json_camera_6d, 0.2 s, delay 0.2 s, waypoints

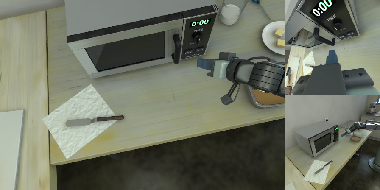R 195 -105 723, -51 -28 81, 86 -11 50, 0. Camera 816, -9 -37 -92
{"arm": {"position": [0.195, -0.105, 0.723], "rotation": [0.055, -0.954, -0.294, 0.860, -0.105, 0.500], "gripper": 0.000}}

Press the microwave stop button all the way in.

{"arm": {"position": [0.189, -0.109, 0.741], "rotation": [-0.127, -0.862, -0.490, 0.898, -0.310, 0.313], "gripper": 0.000}}
